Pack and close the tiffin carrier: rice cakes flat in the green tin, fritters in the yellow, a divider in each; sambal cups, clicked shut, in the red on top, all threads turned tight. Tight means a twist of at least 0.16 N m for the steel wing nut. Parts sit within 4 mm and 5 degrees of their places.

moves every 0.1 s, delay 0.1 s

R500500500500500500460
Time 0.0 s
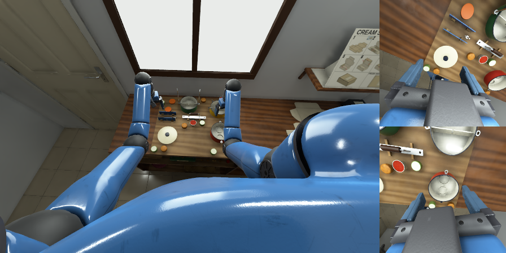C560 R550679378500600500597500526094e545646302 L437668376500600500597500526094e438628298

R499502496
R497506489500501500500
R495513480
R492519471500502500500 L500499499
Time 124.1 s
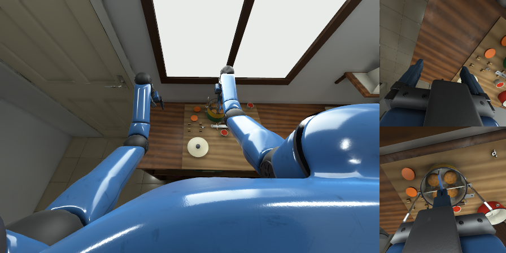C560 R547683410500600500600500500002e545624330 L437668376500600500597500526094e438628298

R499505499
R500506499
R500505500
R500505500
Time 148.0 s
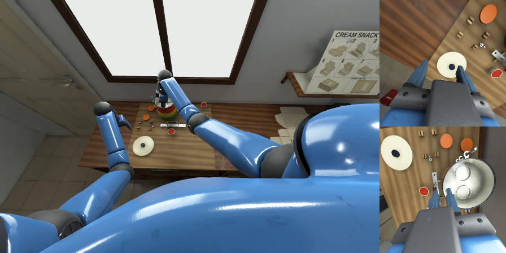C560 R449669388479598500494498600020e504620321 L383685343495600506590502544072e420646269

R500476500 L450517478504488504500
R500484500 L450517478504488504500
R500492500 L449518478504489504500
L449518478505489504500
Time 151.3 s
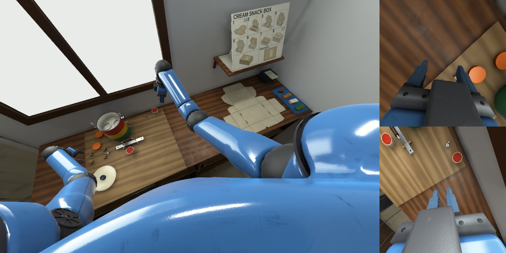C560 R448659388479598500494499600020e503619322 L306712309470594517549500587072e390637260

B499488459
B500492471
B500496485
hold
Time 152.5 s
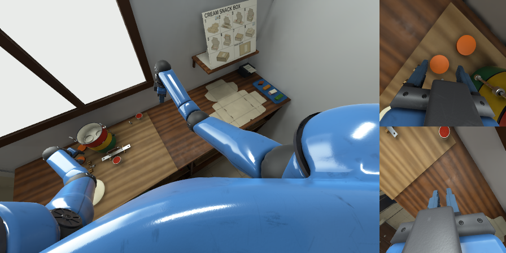C560 R448659388479598500494499600020e503619322 L305715308470594517548500588072e390636261

L497517498
L498515499
L499511500
L500506500
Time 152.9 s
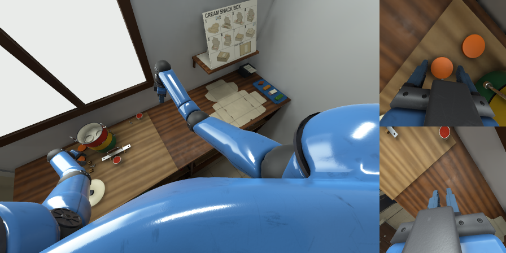C560 R448659388479598500494499600020e504619323 L305721308470594516547500588072e387633262

L500501500
hold
L500499500500499500460
L500500500500499500460
L500500500500500500460
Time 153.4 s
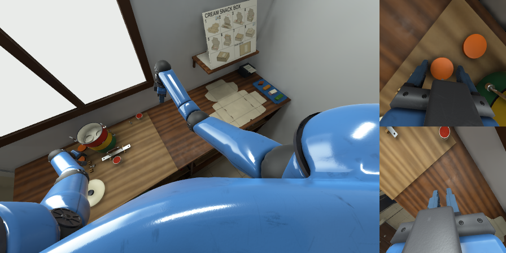C560 R448659388479598500494499600020e503619323 L305722308470594516546500589072e385632263

hold
L500499500500500500460
L500499500500500500490
L500499500500500500490
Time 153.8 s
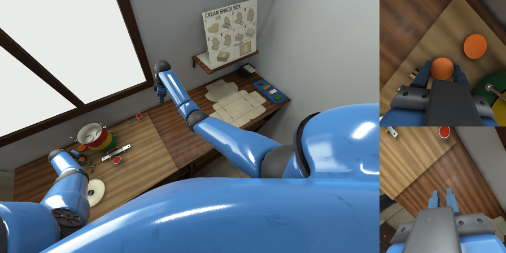C560 R448659388479598500494499600020e503619323 L305722308470594516546500589056e385631263

L501500500500500500490
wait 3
L500499499
hold
hold
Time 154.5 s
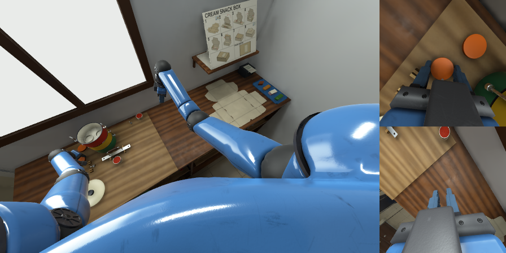C560 R448659388479598500494499600020e503619323 L305722308470594516546500589056e385632263

hold
L500492500
L500485500
L503484500500499500500
L507485499
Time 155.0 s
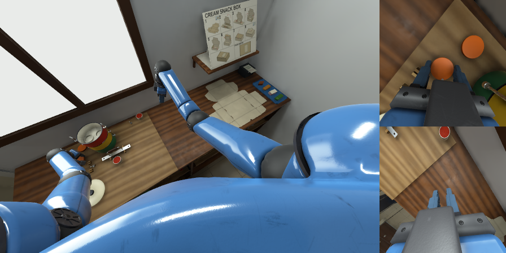C560 R448659388479598500494499600020e503619322 L305718308470594516546500589056e389635261

L516487498500498500500
L527487497500496500500
L540487496499495500500
L549487495499495500500
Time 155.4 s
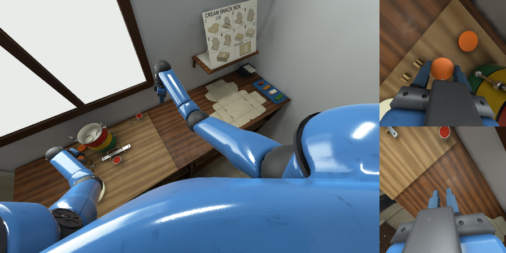C560 R448659388479598500494499600020e504619323 L312712307469594515543500590056e397642258

L553487494500495500500
L554487494500495500500
L555487494500495500500
L555488494500495500500
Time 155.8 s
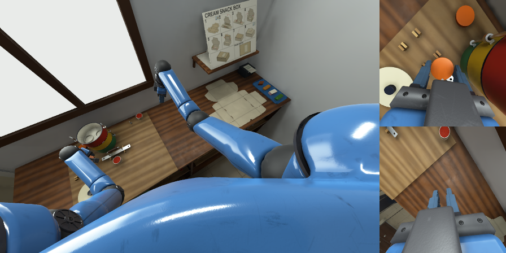C560 R448659388479598500494499600020e503619323 L337705305467594512535500594056e421653247

L555490496500494499500
L553492499500494499500
L547497504500495500500
L538502508500496500500
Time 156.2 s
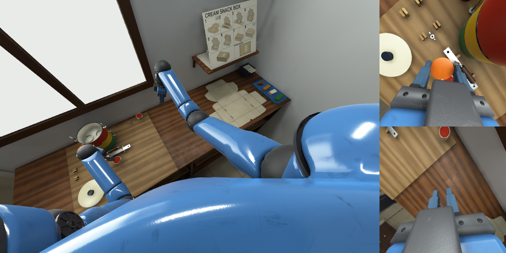C560 R448659388479598500494499600020e503619323 L360701304466594509527500596056e434655239

L526506509500497499500
L515507508
L506504505
L502501502500500500500
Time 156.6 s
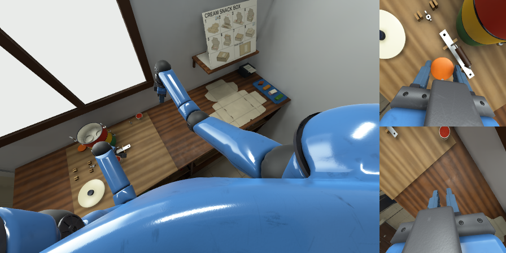C560 R448659388479598500494499600020e503619322 L370703307467594508523500597056e436655237

hold
hold
L500505499
L501510499
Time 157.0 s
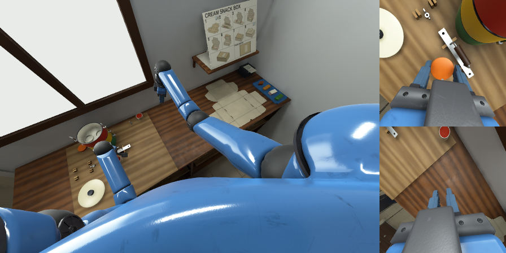C560 R448659388479598500494499600020e503619323 L370704307466594508523500597056e436655237

L501514499
L501515500501500500500
L501514500
L501510499
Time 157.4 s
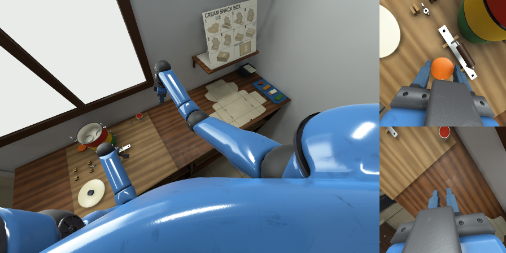C560 R448659388479598500494499600020e503619323 L371709307467594508523500597056e436655237

L501505499
hold
L500500500
hold
hold
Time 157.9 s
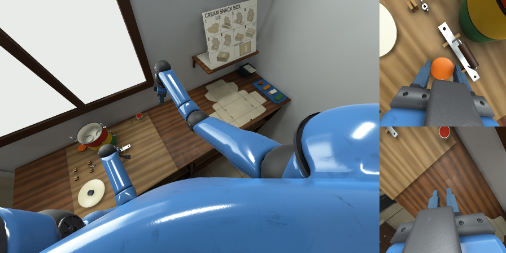C560 R448659388479598500494499600020e503619323 L371712307467594508523500597056e437656236

L500502500
L500505500
L500505500500500499500
L500506500
L500508500
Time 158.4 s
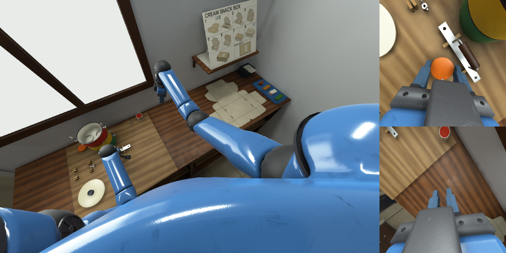C560 R448659388479598500494499600020e503619323 L371713307466594508523500597057e436656237

L500508500
L500510500
L500512500
L499514500
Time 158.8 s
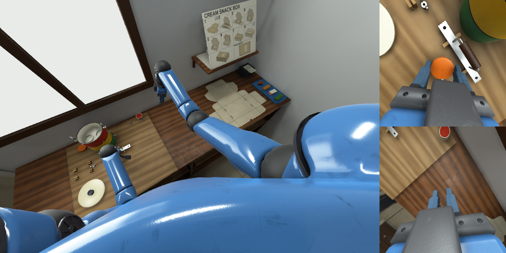C560 R448659389478598500494498600020e502619323 L370714308466594508523500597056e435656238

L499517500
L500519499
L500520499
L500522499
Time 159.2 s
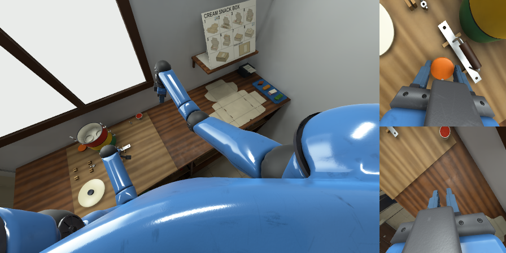C560 R448659389478598500494498600020e502619324 L370715308465593509523499597057e435656238

L498502502500500499500
L499501501499500498500
hold
L500500499500500500500
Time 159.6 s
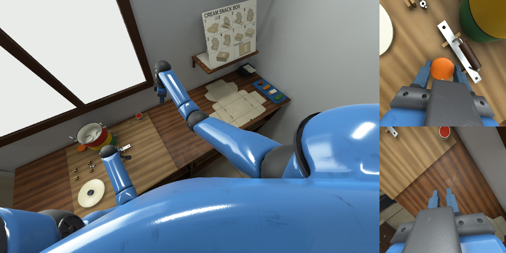C560 R449659388479598500494499600020e504619322 L371715307467594508523500597057e436655237

hold
L500500499
hold
R499501500 L500501500
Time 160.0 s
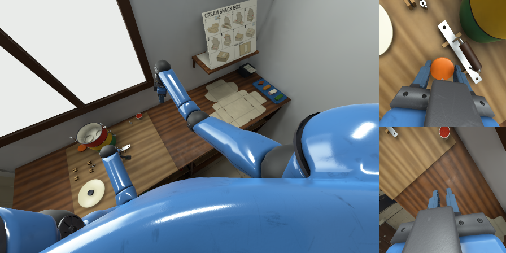C560 R448659388479598500494498600020e503619323 L370715308467594509523499597057e436655237

L501503499499500499500
L501505499
L501507498
L501510498
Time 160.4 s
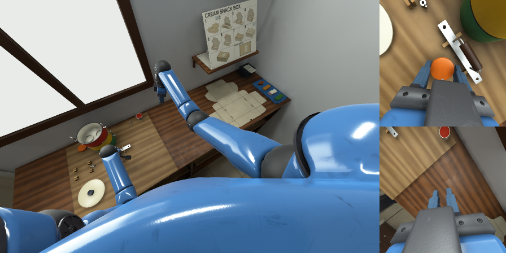C560 R448659388479598500494499600020e503619323 L371716307467594508523500597057e436655237

L501512498
L501513498
L501514498
L501517497
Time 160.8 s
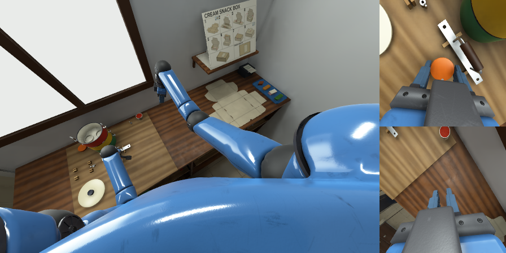C560 R448659389479598500494498600020e503619323 L370716308466594509523499597057e435655238

L502519497
L502522497
L502523497
L498502502500500499500
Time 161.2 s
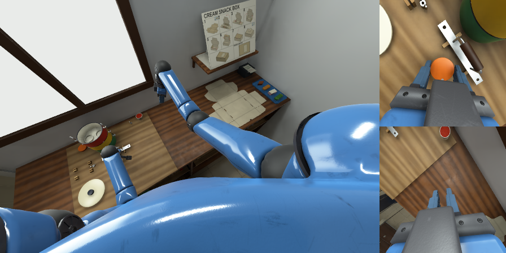C560 R448659389478598500494498600020e502619324 L369717309465593509523499597057e435656238

hold
hold
L500502499
hold
